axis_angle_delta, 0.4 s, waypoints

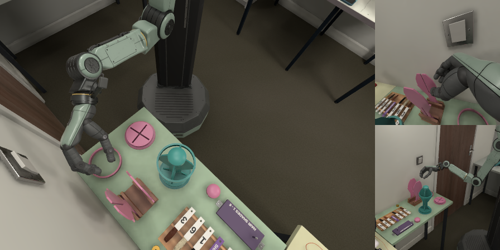R 706 -208 265, 60 52 -61, 72 -68 13, 26, tips 19 33 149, 28 79 150, 5 79 150, -16 79 145. Base. Camera 832 -22 824, -39 8 -92, 2 100 8

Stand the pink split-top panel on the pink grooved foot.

position: 3.4 -0.6 -0.2; rotation: -0.86 0.08 -0.50 0.6; gripper: 2.6; thumb: 0.0 0.0 0.0; index: 0.0 0.0 0.1; middle: 0.0 0.0 0.0; ring: 0.0 0.0 0.0
base: 0.0 0.0 0.0
